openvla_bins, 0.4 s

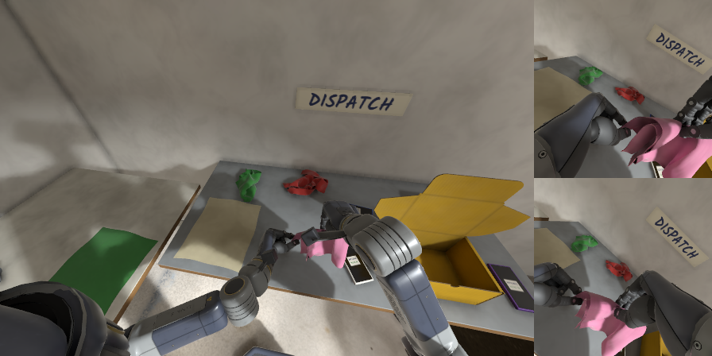R 158 136 522, -1 61 79, -1 -79 61, 0, tips 15 34 125, 21 50 125, 4 48 123, -12 46 121, -28 48 109. L 81 184 575, 84 9 54, 38 63 -68, 0, tips 14 -39 125, 16 -53 126, 7 -45 63, -10 -43 56, -22 -42 51. Base. Head 10 42. Camera 684, 0 -74 -67

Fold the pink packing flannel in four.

128 128 128 128 128 128 177 128 95 127 123 161 124 130 129 96 129 124 88 134 120 91 128 128 128 128 128 128 0 128 128 128 128 128 128 128 128 128 128 128 128 128 128 128 128 128 128 128 128
